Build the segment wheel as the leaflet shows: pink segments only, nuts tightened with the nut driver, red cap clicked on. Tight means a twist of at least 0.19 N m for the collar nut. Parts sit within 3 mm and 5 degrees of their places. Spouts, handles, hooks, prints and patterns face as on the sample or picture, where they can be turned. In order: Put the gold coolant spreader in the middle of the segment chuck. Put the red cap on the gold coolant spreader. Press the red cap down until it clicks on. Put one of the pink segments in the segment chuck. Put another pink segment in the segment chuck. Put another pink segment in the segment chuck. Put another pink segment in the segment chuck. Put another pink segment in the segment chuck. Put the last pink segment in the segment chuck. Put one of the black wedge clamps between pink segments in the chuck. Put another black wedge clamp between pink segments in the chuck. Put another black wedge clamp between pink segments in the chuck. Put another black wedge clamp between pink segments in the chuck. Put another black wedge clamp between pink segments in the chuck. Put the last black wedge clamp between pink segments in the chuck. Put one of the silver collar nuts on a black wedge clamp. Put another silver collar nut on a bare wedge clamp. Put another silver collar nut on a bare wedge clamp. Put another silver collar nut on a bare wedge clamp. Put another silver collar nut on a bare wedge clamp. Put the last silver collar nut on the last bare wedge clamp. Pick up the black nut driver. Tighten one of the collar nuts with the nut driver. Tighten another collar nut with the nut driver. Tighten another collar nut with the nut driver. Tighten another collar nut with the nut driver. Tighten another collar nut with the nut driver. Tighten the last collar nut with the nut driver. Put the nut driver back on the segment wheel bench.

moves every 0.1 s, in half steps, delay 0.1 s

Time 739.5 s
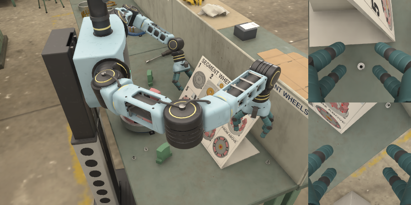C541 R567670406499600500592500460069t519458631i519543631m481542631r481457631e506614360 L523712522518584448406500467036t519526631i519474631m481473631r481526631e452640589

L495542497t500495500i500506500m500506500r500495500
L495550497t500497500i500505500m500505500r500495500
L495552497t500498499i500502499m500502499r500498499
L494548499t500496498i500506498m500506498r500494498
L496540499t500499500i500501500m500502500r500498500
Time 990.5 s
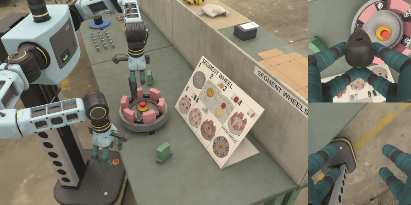C541 R447681393501600500461500408058t519463631i519537631m481536631r481464631e372621375 L470660465493600501496499600025t519520631i519479631m481495626r481505626e454600539

L492498488500594500500i501538479
L490498488500594500500i501538479
L488498490500594500500i501538479e492508476
L488498490498592500500i501537479e494506480
L486498492498592500500i501537479e494502482
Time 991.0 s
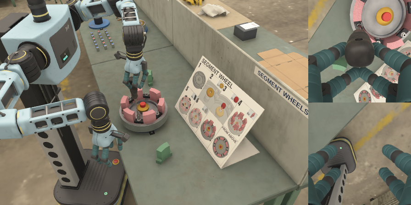C541 R447681393501600500461500408058t519463631i519537631m481536631r481464631e372621375 L469660462495600505556499583025t519520631i519479631m481495626r481505626e453603534

L484498492500592500500i501537479e494504486
L482498496500594500500i501538479e496502488
L482498496500594500500i501538479
L482498498500594500500i501538479
L482498500500592500500i501537479
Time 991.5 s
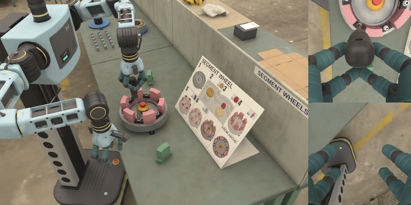C541 R447681393501600500461500408058t519463631i519537631m481536631r481464631e372621375 L466660460499600507594499534025t519520631i519479631m481495626r481505626e452603532

L482498502500592500500i501537479
L482498506500592500500i501537479e504502506
L480498508500594500500i501537479e504498510
L482498510500594500500i501538479e504496512
L482498510500594500500i501538479
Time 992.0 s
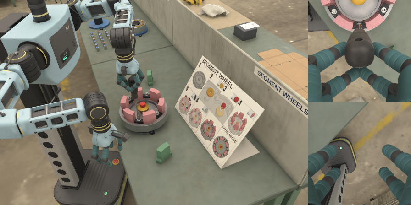C541 R447681393501600500461500408058t519463631i519537631m481536631r481464631e372621375 L463660460503600506596499473025t519520631i519479631m481495626r481505626e453604533

L484498512500594502500i501537479
L486498514500594502500i501537479
L488498516500594500500i501537479
L488498518500594500500i501538479e508500520
L490498518500594500500i501538479
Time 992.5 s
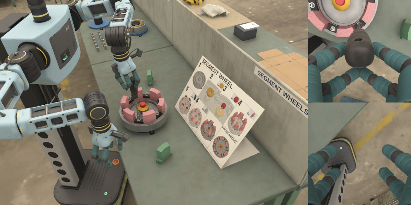C541 R447681393501600500461500408058t519463631i519537631m481536631r481464631e372621375 L461660462506600503561499421025t519520631i519479631m481495626r481505626e454605537

L492498518500594500500i501538479
L494498516500576500500i501538479
L496498512500550500500i501538479
Li502538479
L498498502500500500500i502537479
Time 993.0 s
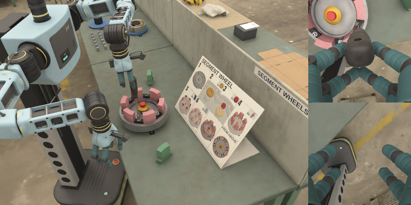C541 R447681393501600500461500408058t519463631i519537631m481536631r481464631e372621375 L460660465507600500512499401025t520520631i519479631m481495626r481505626e456606542

Li502537479
Li502538479
Li502538479
Li502537479
Li502537479
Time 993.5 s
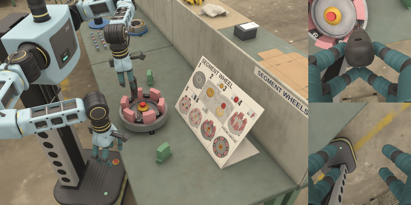C541 R447681393501600500461500408058t519463631i519537631m481536631r481464631e372621375 L460660465506600500512499401025t519520631i519479631m481495626r481505626e456606542

L498498502500490500500i502537479
L498498498500476500500i502538479
L498494498500472498500i502538479
L498490498500478498500i502538479
L500488498500472498500i502537479
L500492494500456500500i502537479
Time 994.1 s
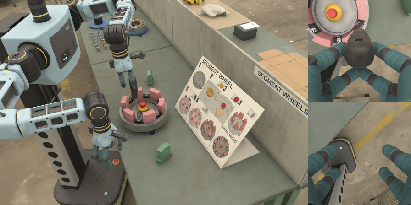C541 R447681393501600500461500408058t519463631i519537631m481536631r481464631e372621375 L460659464507600501524499403025t519520631i519479631m481495626r481505626e456606541

L504496490500422500500i502537479e488490472
L508498484500390500500i502537479e484488464
L514498484500366498500i502537479
L518498486500352498500i502537479
L522498492500348498500i502537479e486498470
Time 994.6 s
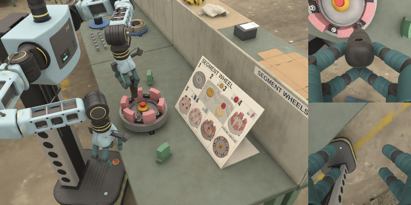C541 R447681393501600500461500408058t519463631i519537631m481536631r481464631e372621375 L461659462505600504570499428025t519520631i519479631m481495626r481505626e454604536

L524498496500346500500i502537479e488498476
L524498502500346500500i502537479e492498484
L524498508500344498500i502537479e496498492
L522498512500344498500i502537479e500498500
L520498518500346498500i502537479e504496512
